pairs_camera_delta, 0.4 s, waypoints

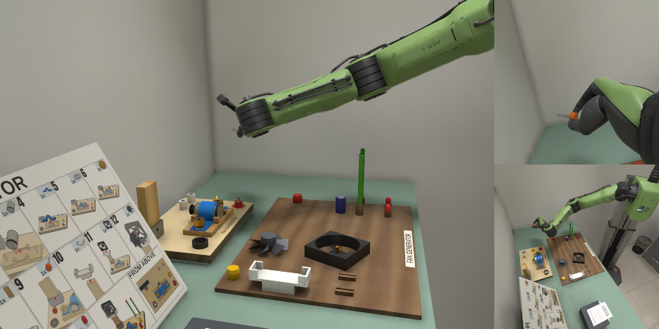R -5 -89 1195, -37 41 83, 61 -57 55, 6, tips 16 31 124, 16 59 126, 7 44 65, -10 42 58. Base. Camera 428, -3 -96 -27

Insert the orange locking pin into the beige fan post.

rotation rx=-0.4 ry=-0.8 rz=-0.3 grip=-6 thumb thumb_x=+1 thumb_y=+6 thumb_z=-2 index index_x=+1 index_y=-7 index_z=-2 middle middle_x=+0 middle_y=+0 middle_z=+0 ring ring_x=+0 ring_y=+0 ring_z=+0 | base forward=+0 left=+0 turn_left=+13.1
